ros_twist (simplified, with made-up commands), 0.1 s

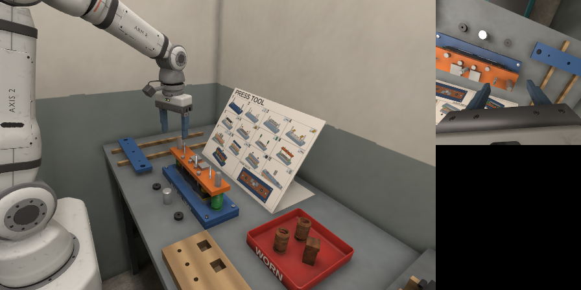R 461 159 177, 1 0 -100, -43 90 0, 74. Base. Camera 187 -529 490, 48 76 -44, 85 -52 4

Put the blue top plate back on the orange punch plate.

twist: {linear: {x: -0.085, y: 0.173, z: -0.008}, angular: {x: 0.06, y: 0.01, z: 0.70}}
gripper: {position: 0.074}
cmd_vel: {linear: {x: 0.000, y: 0.000}, angular: {z: 0.00}}
